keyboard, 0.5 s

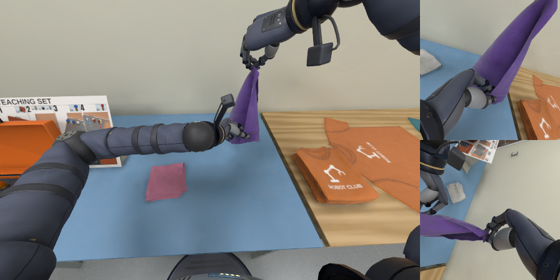R 128 132 424, 19 75 63, -96 0 29, 0, tips 16 44 122, 23 57 125, 5 53 122, -10 43 56, -22 42 51. L 123 338 355, 85 53 8, 20 -17 -97, 0, tips 15 -39 126, 26 -51 126, 7 -51 126, -10 -43 56, -22 -42 50. Base. Head -3 46. Camera 532, 0 72 70, 100 0 0

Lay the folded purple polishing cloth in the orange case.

R> d22 r10 s11 k5 e8 j3 L> a20 r16 s13 k1 e4 j6
